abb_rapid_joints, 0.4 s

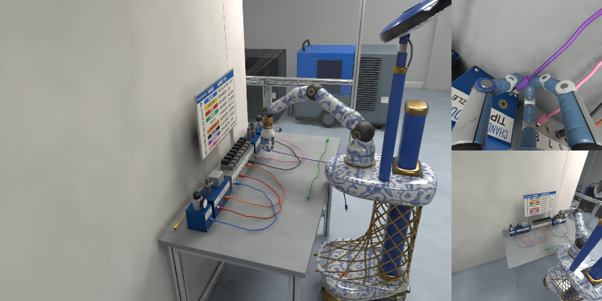R joints 30 58 20 71 -20 53 -111, 616 -188 874, 3 0 -100, -24 97 -1, 9, tips 0 -16 146, 9 9 144, -3 8 142. Torso joints 571. Base. Camera 34 1809 1928, 36 -82 -45, -93 -37 -7
MoveAbsJ [30.2,57.6,20.1,70.8,-20.4,53.4,-110.7], vmax, fine, tool0;
g_MoveTo 8.7;
Set_thumb [0.0,-15.6,146.2];
Set_index [8.6,9.4,144.4];
Set_middle [-3.1,8.1,141.8];
Set_torso [571.2];
Set_base [0.0,0.0,0.0];

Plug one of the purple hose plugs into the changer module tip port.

MoveAbsJ [27.2,62.8,20.0,59.5,-20.4,60.6,-111.5], vmax, fine, tool0;
g_MoveTo 8.3;
Set_thumb [0.0,8.2,132.9];
Set_index [-13.2,-7.7,126.8];
Set_middle [12.1,-6.8,128.1];
Set_base [0.0,-0.1,0.0];
